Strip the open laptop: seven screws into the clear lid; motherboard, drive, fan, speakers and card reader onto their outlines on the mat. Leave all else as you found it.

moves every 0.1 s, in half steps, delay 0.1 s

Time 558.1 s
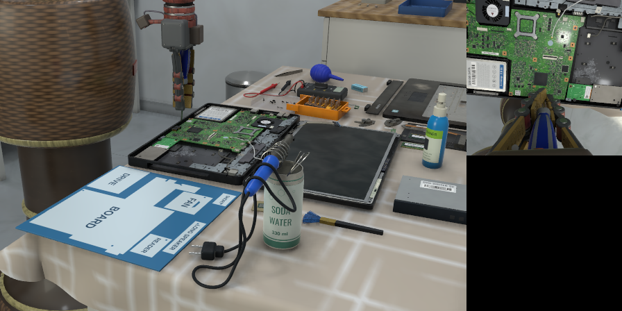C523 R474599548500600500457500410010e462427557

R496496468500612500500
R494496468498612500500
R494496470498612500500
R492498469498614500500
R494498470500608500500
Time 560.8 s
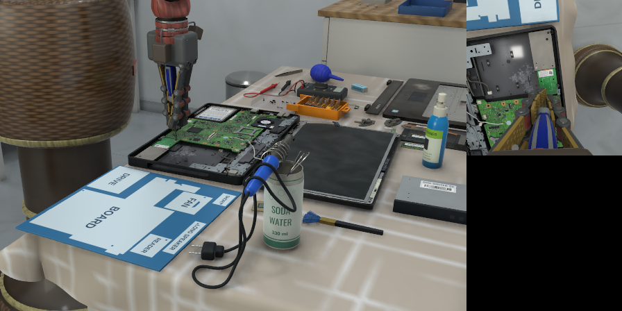C523 R472604534500600500413500548010e459432548

hold
hold
R496504504
R496510504500492500500
R496510504500454500500
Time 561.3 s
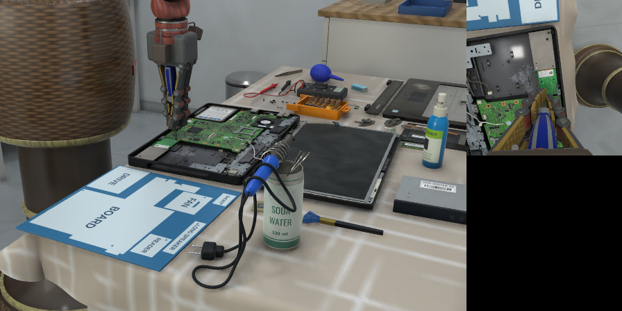C523 R472604534501600500412501548010e459432548

R496510502500418500500
R496510502502432500500
R496510502502468500500
hold
hold
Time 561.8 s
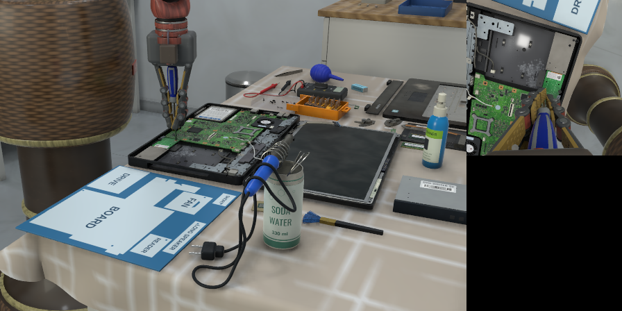C523 R472604534501600500400501509010e458432547

hold
hold
hold
R496502502
R498494502500508500500
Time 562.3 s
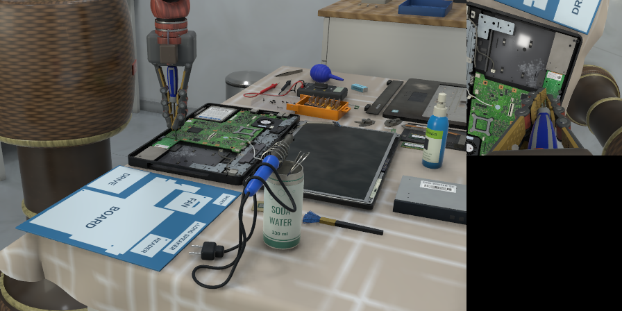C523 R472604534501600500400501508010e458432548

R498494502500546500500
R498494502498582500500
R498496502498568500500
R498498502500530500500
R496502504
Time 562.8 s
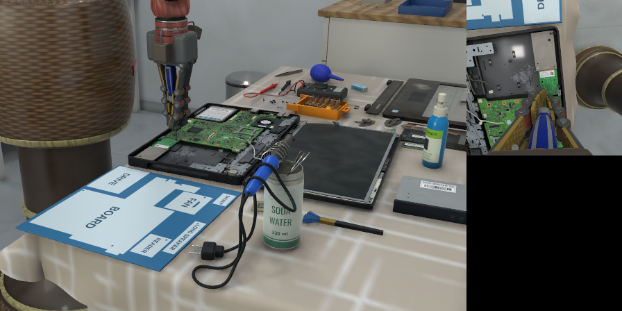C523 R472603534501600500412501548010e458432548

hold
hold
hold
hold
R498504502
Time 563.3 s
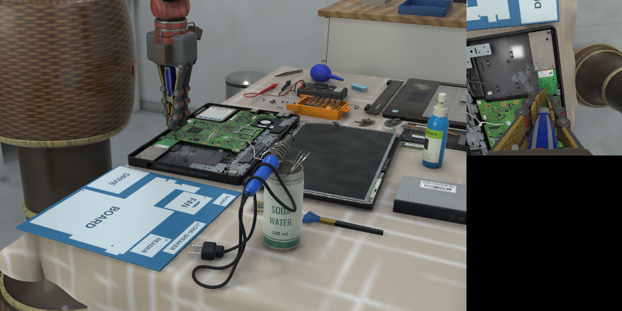C523 R472604534501600500413500548010e458432548

R496510504500492500500
R496510504500454500500
R496510502500418500500
R498510502500432500500
R496510502500468500500
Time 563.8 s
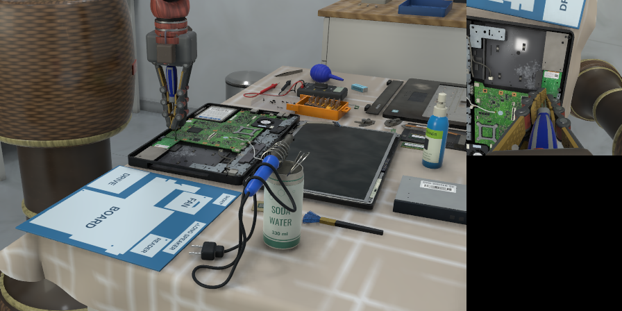C523 R472604534501600500401501515010e459432548

hold
hold
R498502502
R500496500500508500500
R500494500500546500500
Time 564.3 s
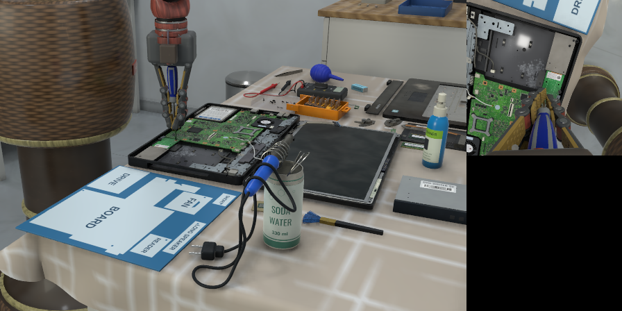C523 R472604534501600500400500509010e458432548

R498494502500582500500
R496496504500568500500
R498498504
R498500502
R498500502
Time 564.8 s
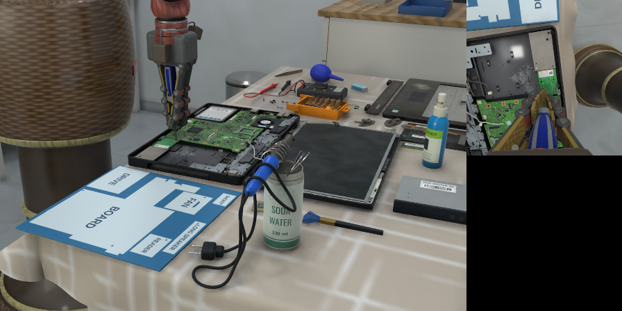C523 R472604534500600500412500548010e458432548

hold
R498500502
hold
hold
hold
hold
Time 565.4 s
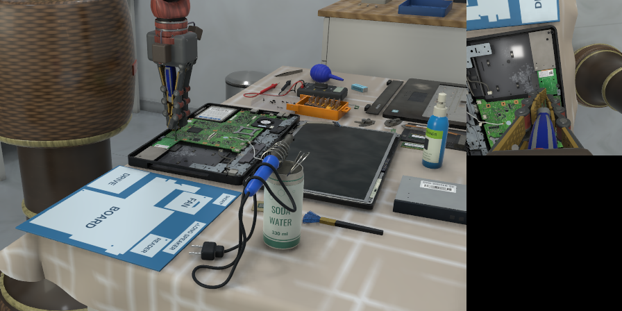C523 R472604534500600500412500548010e459432548

R496504502
R496510502500492500500
R496510502500454500500
R496510502498418500500
R496510502498432500500
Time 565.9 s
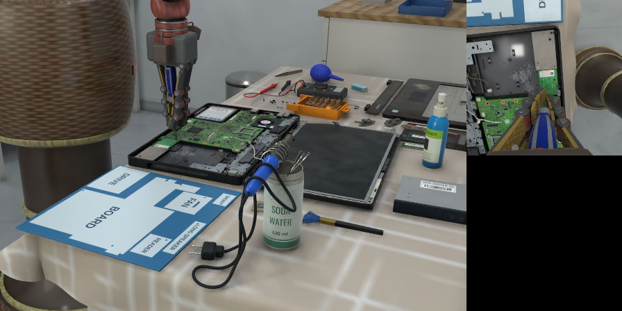C523 R472604534501600500407500538010e459432548

R496510502500470500500
hold
hold
hold
hold
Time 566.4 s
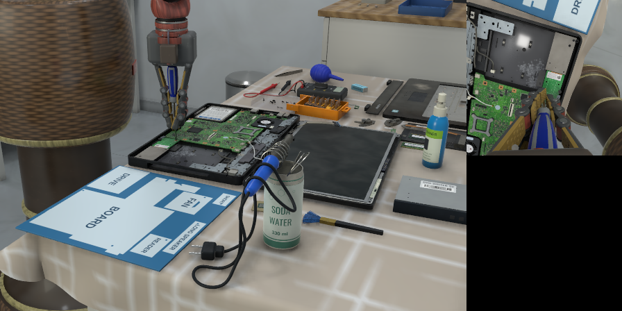C523 R472604534500600500400500509010e459432548

R496506502
R498502502500492500500
R498500502500456500500
R500500502500418500500
R500500502498396500500
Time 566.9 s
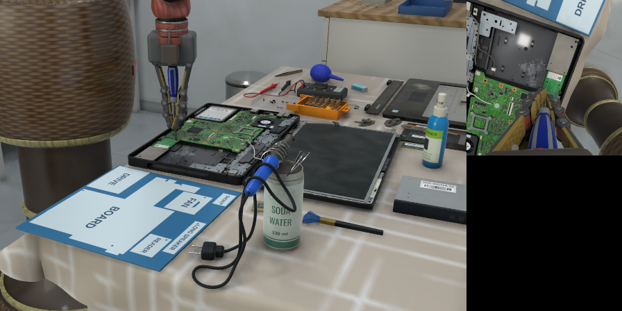C523 R472604534500600500400500498010e458432548

R498500502500390498500
R498500502500390498500
R498500502500388500500
R500500502500386500500
R500500502500388500500
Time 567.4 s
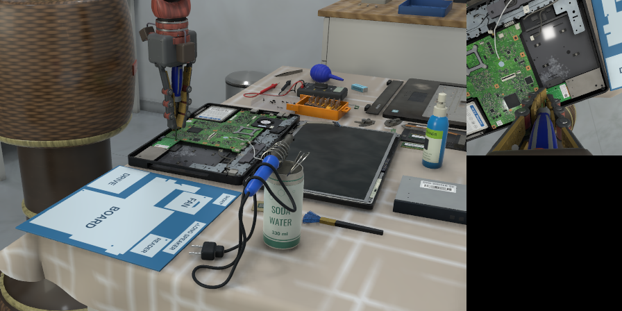C523 R472604534500600500449500414010e459432548

R500500502500390500500
R498500502500390498500
R498500502500390498500
R498500502500390500500
R498500502498390500500
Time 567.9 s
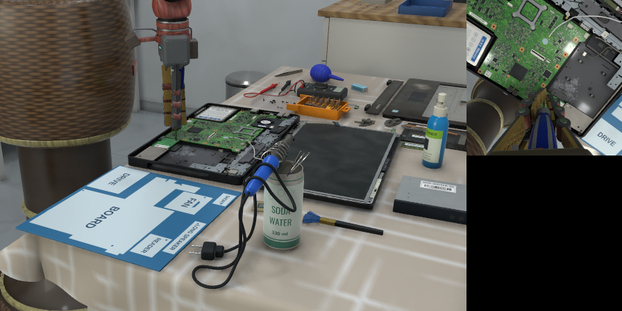C523 R473604535500600500532500405010e458432548

R498500504498388500500
R498500502500388498500
R498500502500390500500
R498500502500390500500
R498500502500396498500
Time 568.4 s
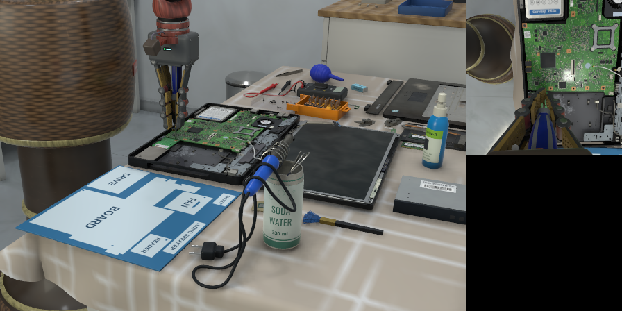C523 R472604535500600500598500480010e459432549

R498500502500432498500
R498500502500470498500
hold
hold
R498500502500500500500
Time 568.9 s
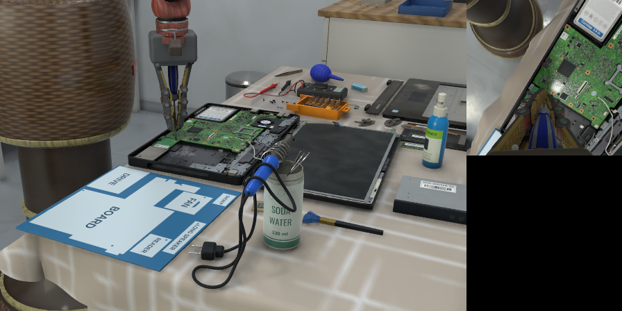C523 R472604535500600500598500520010e459432548

hold
hold
hold
R498496500
R498494500500508500500
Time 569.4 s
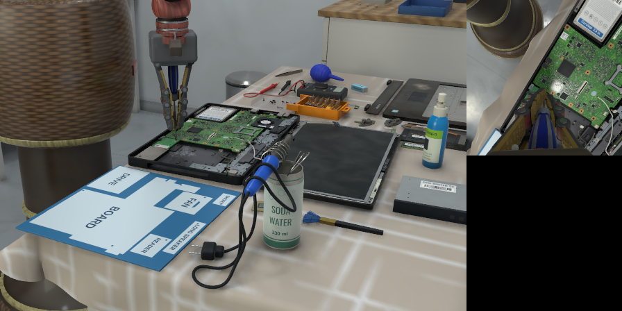C523 R472604535500600500598500520010e459432548

R500494500500546500500
R500494500500588500500
R500496500500614500500
R498496500500620500500
R498496500500620500500
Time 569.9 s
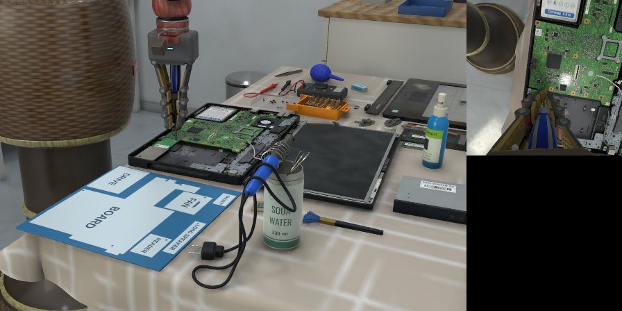C523 R473603535500600500592500460010e458432548

R500496500500618500500
R500496500500620500500
R498498502500620500500
R498498502500620500500
R496498500500620500500
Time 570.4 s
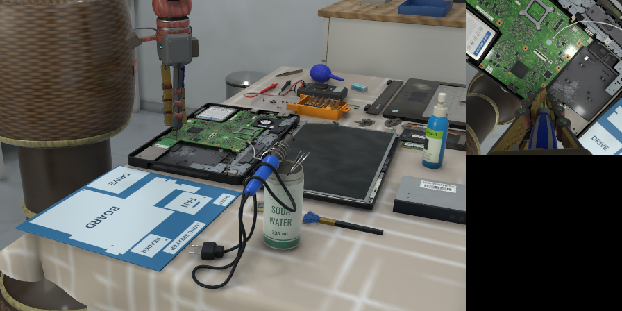C523 R473603534501600500521500402010e458432548

R496496500500620500500
R496496500500620500500
R498496502500620500500
R498496502500620500500
R498496502500620500500
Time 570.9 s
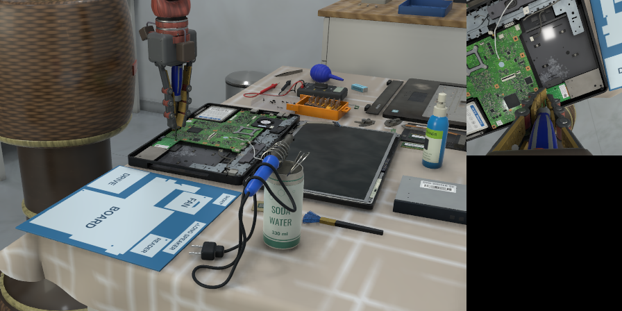C523 R472603534501600500419500441010e458432548

R496498502500620500500
R496498502500620500500
R496498502500618500500
R498496502500618500500
R498496504500620500500
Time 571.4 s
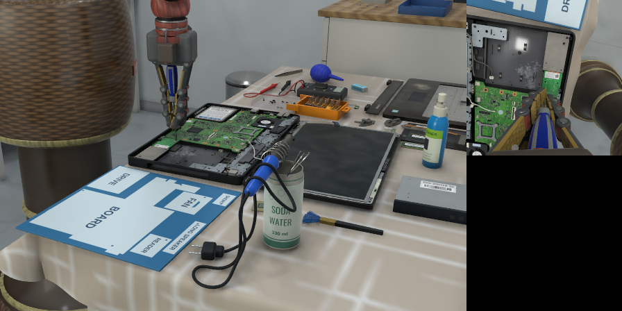C523 R472603534500600500405501530010e458432548

R498496504500620500500
R498496504500620500500
R498496502500620500500
R498498502500612500500
R498500502500574500500
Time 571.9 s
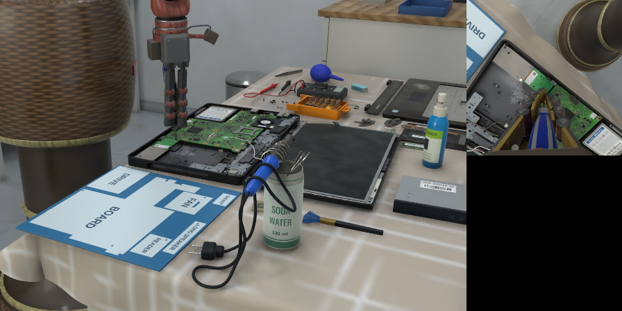C523 R472603534501600500489500599010e458432548

hold
R498500502
R498500504500492500500
R498500502500454500500
R498500502500410500500
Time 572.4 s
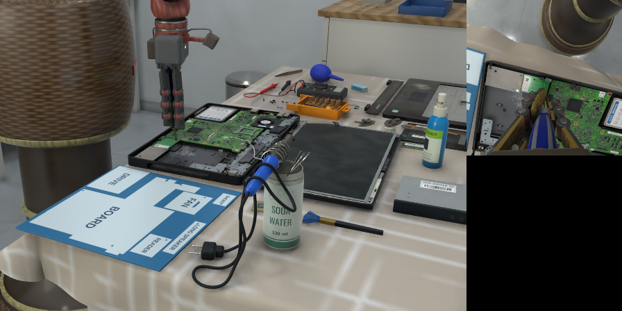C523 R472604534501600500509500600010e459432548

R498500502500386500500
R498500502500380500500
R498500502500378500500
R498500502500378500500
R498500502500378500500
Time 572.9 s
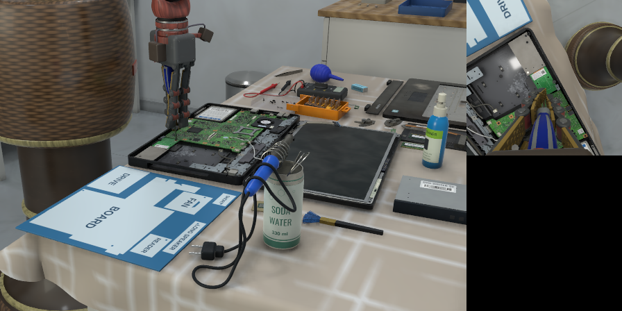C523 R472604534500600499421501561010e459432548

R498500500502378500500
R498500500502378500500
R498500502500378500500
R498500502500378500500
R498500502500378500500
